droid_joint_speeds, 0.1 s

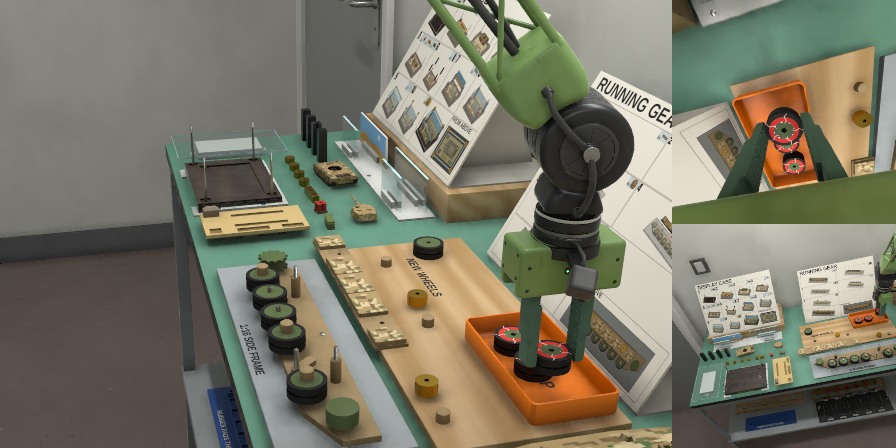R joints 14 69 73 0 39 -103, 1008 -244 65, -1 0 -100, -100 2 1, 42. Torso joints 858. Base. Camera 559 -1020 580, 25 89 -39, 96 -27 0

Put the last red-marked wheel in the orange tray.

[0.00, 0.14, -0.12, 0.00, -0.02, 0.00, 0.69, 0.000, 0.000, 0.000, 0.00]
